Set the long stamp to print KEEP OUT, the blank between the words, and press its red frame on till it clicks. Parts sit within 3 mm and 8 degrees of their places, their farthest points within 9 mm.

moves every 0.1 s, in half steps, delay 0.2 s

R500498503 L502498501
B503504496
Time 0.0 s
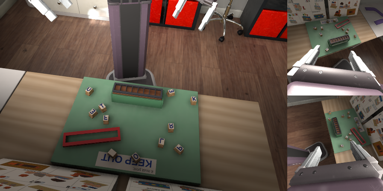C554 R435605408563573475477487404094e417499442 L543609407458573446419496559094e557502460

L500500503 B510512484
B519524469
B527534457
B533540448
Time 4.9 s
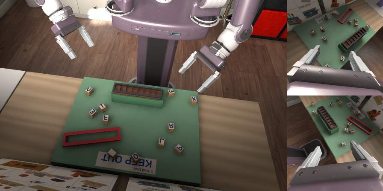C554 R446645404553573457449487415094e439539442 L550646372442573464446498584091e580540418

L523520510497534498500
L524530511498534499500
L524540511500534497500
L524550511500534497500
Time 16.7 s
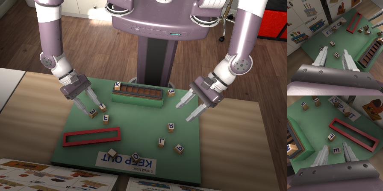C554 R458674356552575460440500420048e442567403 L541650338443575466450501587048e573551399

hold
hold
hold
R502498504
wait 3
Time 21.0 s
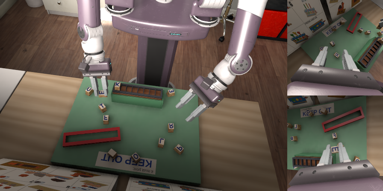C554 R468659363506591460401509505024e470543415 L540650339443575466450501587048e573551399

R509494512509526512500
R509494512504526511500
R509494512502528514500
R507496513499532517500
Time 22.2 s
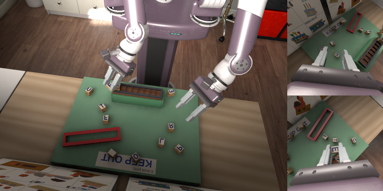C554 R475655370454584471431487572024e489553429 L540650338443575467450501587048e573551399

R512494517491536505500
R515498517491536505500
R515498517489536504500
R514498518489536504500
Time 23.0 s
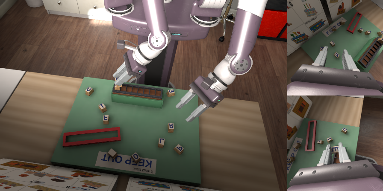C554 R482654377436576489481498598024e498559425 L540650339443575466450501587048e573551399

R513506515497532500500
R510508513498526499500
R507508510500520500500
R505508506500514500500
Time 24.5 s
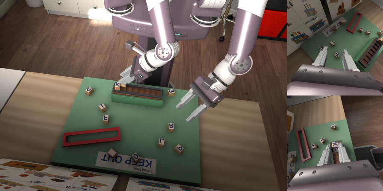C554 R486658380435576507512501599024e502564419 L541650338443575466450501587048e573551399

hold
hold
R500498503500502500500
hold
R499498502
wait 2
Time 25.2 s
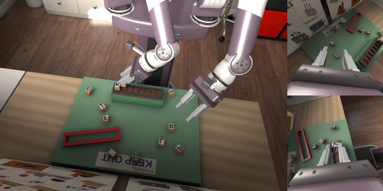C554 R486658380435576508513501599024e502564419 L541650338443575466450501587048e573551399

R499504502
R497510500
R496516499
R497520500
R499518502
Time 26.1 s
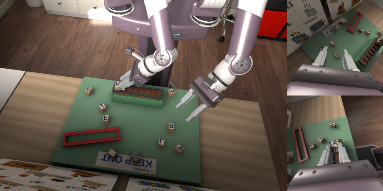C554 R485664380435576508513501599024e503568416 L541650339443575466450501587048e573551399

R499510502
L499498502
hold
hold
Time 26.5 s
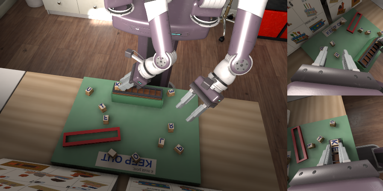C554 R485666380435576508513501599024e503570415 L541650338443575466450501587048e573551399

R499500502500500500523
hold
hold
hold
hold
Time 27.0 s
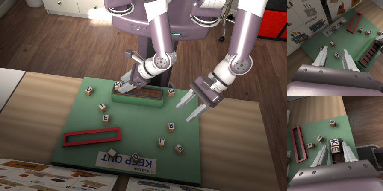C554 R485667380435576508513501599047e503570415 L541650338443575466450501587048e573551399

hold
R500484503 L498490506501496498500
R498468503 L499482512503492500500
R483456502500504500500 L497480520504486498500
R464448500500512500500 L496486528507480498500
R442450501500520500500 L497492530511474496500
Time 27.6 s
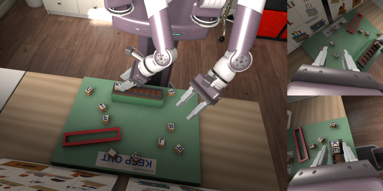C554 R484661380435576509514501599047e501566417 L540647341446576465445500583048e572548403

R424460504500526500500 L497494533514470495500
R413472509502530501500 L496498535514470495500
R409480513502532501500 L495500539512468494500
R409486521499534502500 L497504540512466494500
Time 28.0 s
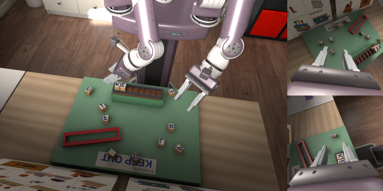C554 R468652380439576521532500595047e491561417 L540646347456581461428494569048e569543409

R409490526499532502500 L498504542510468493500
R410494532500532503500 L500506540509466492500
R415496535500532503500 L500508540508466493500
R428498535499528502500 L498510542506466495500
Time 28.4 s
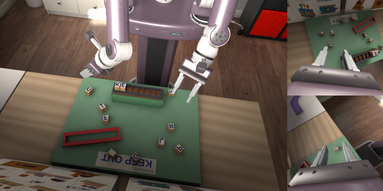C554 R448650385446576535555500584047e479559416 L539647356471586458412494547048e564540417

R444498530499522502500 L498510542504466495500
R462498524502516501500 L501512541504468495500
R478498516502510501500e490502497 L501514541504470495500e496518538
R488500509 L501518541504470495500e489510521
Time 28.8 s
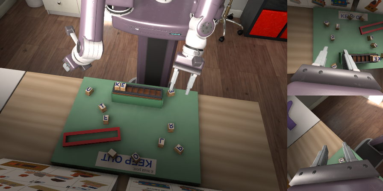C554 R435650392453576545569500573047e471559416 L539650365485588455403495523048e563543429

Re497500500 L500520543501466496500e483506512
L500522543500464497500
L499528547500464497500e475512503
L499536550500466497500e466514494
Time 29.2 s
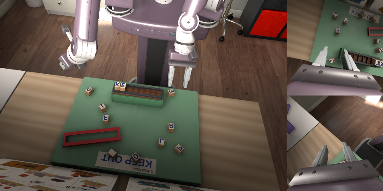C554 R433650393453576546570500571047e470559416 L539655374499589454400498498048e560546433

Re500498500 L499544547501468498500e463522489
L501550538503474500500
L502552530504480501500e464530478
L501546521504486501500e467526477
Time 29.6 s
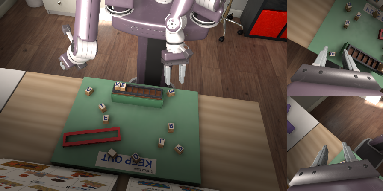C554 R433650393453576546570500572047e470559416 L538664383512589456403500475048e553551431

Re500500500 L500532510e483522487
L502518504
hold
L500500503
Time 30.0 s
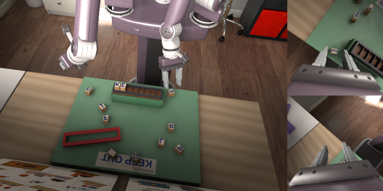C554 R433650393453576546570500572047e470559415 L538672386514590458405500468048e548556428

hold
hold
hold
hold
hold
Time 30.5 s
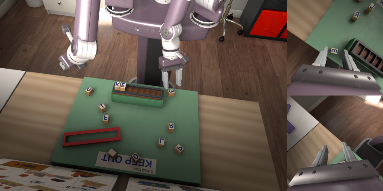C554 R433650393453576546570500571047e470559415 L538672386514590458405500469048e548556428

R503498502
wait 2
L502500501500500500489
L502510501
L503520502
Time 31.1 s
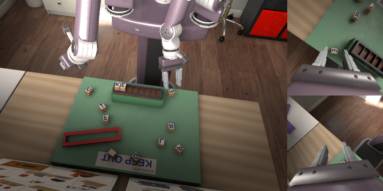C554 R434650393453576546570500571047e470559415 L538672386514590458405500469048e548556428

L502528501499500502500
L502532501
L502528504
L502524504
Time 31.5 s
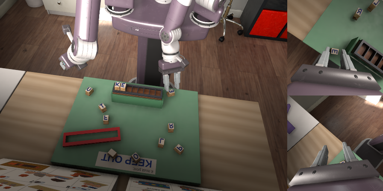C554 R434650393453576546570500571047e470559415 L539678386514590458405500469037e547561427

L502514501
L502506501
hold
hold
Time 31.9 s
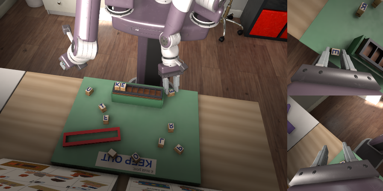C554 R434650393453576546570500571047e470559415 L539682386514590458405500469037e546565426

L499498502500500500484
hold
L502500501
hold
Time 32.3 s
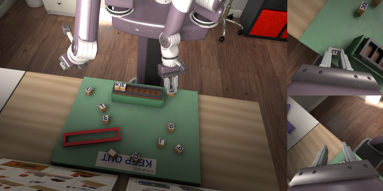C554 R434650393453576546570500571047e470559415 L538682386514590458405500469025e546565426

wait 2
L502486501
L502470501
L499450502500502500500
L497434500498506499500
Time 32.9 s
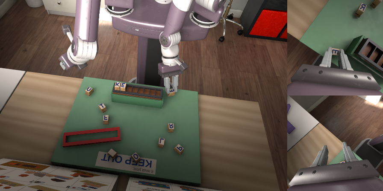C554 R434650393453576546570500571047e470559415 L539679386513590458405500469025e547562427

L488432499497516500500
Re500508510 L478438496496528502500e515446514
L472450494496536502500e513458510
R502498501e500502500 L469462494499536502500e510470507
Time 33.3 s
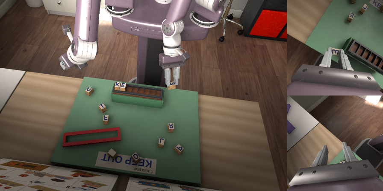C554 R434650393453576546570500571047e470560416 L536665385507589455402498481025e551550431

Re500502503 L469470494499536502500
L471474495499538502500
L472478496500538500500
L470480497502538501500
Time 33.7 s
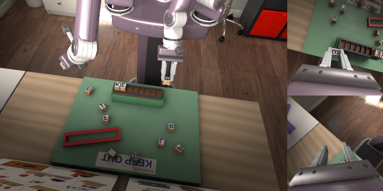C554 R434650393453576546570500571047e470560417 L529658384494588454400498509025e554545433

L468484496502538501500
L471486495502536501500
L472486496502536501500
L471486498502538501500
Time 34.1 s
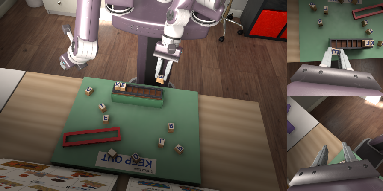C554 R434650393453576546570500571047e470560417 L522655382481589459407498537025e556544433

L471488498502538501500
L471490498499536502500
L471492498499536502500
L473492499502536501500
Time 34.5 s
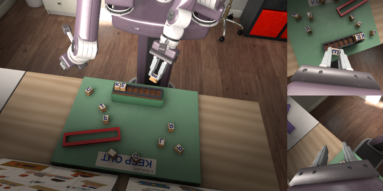C554 R434650393453576546570500571047e470560417 L516653381470589466422497562025e557545433

L472492496502538501500
Re500502500 L471494498499538502500e493506482
L471496498499536502500
L471496498499536502500
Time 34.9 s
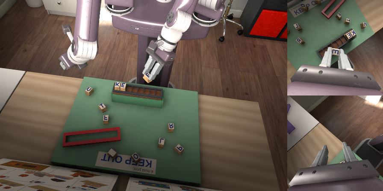C554 R434650393453576546570500571047e470560417 L509652381462589476443497582025e557546430

L473496499497538500500
L473498499497538500500
L473500499497536500500
L473502499498536499500
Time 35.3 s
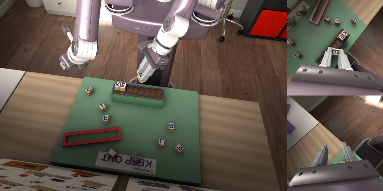C554 R434650393453576546570500572047e470560417 L503651380457589487468499595025e554548426

L473504499498536499500
L473506499498536499500
L477510500498534499500
L480514500498530499500
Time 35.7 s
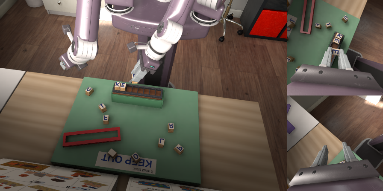C554 R434650393453576546570500572047e470560417 L497653379456590498495500600025e550552420

L487520500500520500500
L493524502499512502500
L497518500499504502500
L502508501
